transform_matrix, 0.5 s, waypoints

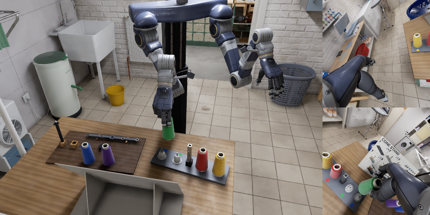R 549 -235 1122, 0 0 -100, 92 -40 0, 35, tips 15 19 124, 24 70 125, 6 70 126, -10 42 56, -22 41 51. L 514 234 1163, 0 0 -100, -100 0 0, 96, tips 15 12 123, 21 -106 124, 4 -106 125, -13 -107 122, -28 -104 102. Base. Camera 1337 -452 1756, -80 19 -57, 26 96 -4
right matrix: 0.397 0.918 0.002 0.549 0.918 -0.397 0.003 -0.235 0.003 0.000 -1.000 1.122; gripper: 0.035; thumb: 0.015 0.019 0.124; index: 0.024 0.070 0.125; middle: 0.006 0.070 0.126; ring: -0.010 0.042 0.056; little: -0.022 0.041 0.051
left matrix: 0.000 -1.000 -0.002 0.514 -1.000 0.000 -0.001 0.234 0.001 0.002 -1.000 1.163; gripper: 0.096; thumb: 0.015 0.012 0.123; index: 0.021 -0.106 0.124; middle: 0.004 -0.106 0.125; ring: -0.013 -0.107 0.122; little: -0.028 -0.104 0.102
base: 0.000 0.000 0.000

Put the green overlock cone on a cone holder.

right matrix: 0.348 0.938 0.004 0.564 0.938 -0.348 0.001 -0.198 0.003 0.003 -1.000 1.044; gripper: 0.021; thumb: 0.016 0.035 0.121; index: 0.023 0.062 0.124; middle: 0.006 0.062 0.123; ring: -0.010 0.041 0.056; little: -0.021 0.041 0.052
